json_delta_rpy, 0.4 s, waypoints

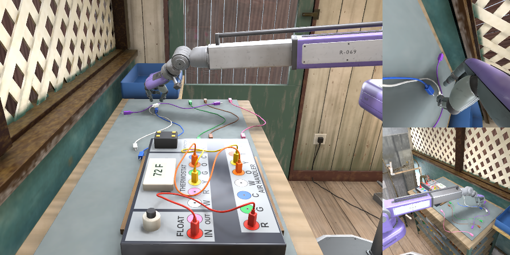R 854 -289 70, -2 -50 -87, 100 -4 0, 9, tips 15 28 122, 15 67 123, 6 36 87, -9 32 79, -18 32 70. Base. Camera 738 908 467, -2 -92 -40, -100 2 0

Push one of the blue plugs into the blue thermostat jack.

{"arm": {"position": {"x": 0.0, "y": -0.1, "z": -13.5}, "rotation": {"roll": -9.4, "pitch": 0.3, "yaw": -0.5}, "grip": 0.10, "thumb": {"thumb_x": 0.1, "thumb_y": -0.1, "thumb_z": 0.0}, "index": {"index_x": 0.0, "index_y": 0.2, "index_z": -0.1}, "middle": {"middle_x": 0.1, "middle_y": 0.4, "middle_z": -0.5}, "ring": {"ring_x": 0.1, "ring_y": 0.0, "ring_z": -1.1}, "little": {"little_x": 0.4, "little_y": 0.4, "little_z": 0.3}}, "base": {"forward": -0.1, "left": 0.1, "turn_left": 0.0}}
